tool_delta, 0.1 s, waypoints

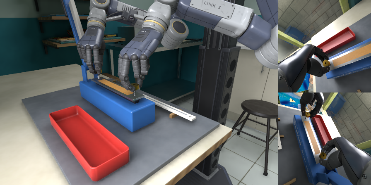R -143 154 597, 0 100 0, -14 0 -99, 17, tips 15 30 124, 23 63 125, 6 62 125, -10 43 56, -22 42 51. L -14 155 443, 0 100 0, 67 0 74, 17, tips 14 -31 125, 24 -62 126, 6 -63 125, -10 -43 56, -22 -42 51. Base. Camera 286, -1 38 93, 100 1 0

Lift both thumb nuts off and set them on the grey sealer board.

R517488486500500500485t501516495i499491498m500492497r500500500l501499501 L487500486500500500485t501488497i498507498m500505498r500501501l501501501 B500500500
